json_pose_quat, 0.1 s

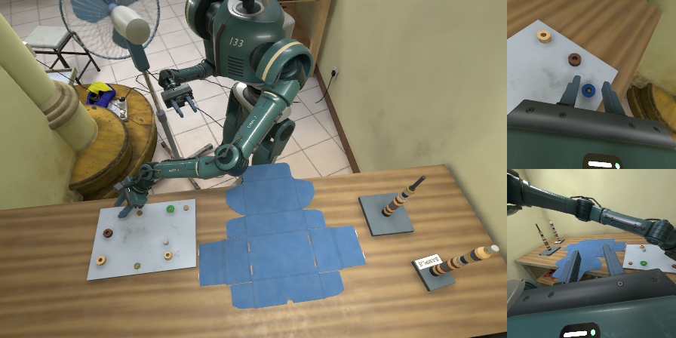R 301 -14 244, 12 99 0, 99 -12 1, 42. L 681 86 59, 76 -10 -64, -13 -99 1, 41. Base. Camera 558 696 967, -34 -42 -84, -79 61 1
{"right": {"position": [0.301, -0.014, 0.244], "rotation": [0.469, -0.526, -0.470, -0.531], "gripper": 0.042}, "left": {"position": [0.681, 0.086, 0.059], "rotation": [0.029, 0.904, -0.056, 0.422], "gripper": 0.041}, "base": [0.000, 0.000, 0.000]}

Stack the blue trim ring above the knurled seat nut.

{"left": {"position": [0.682, 0.086, 0.041]}}
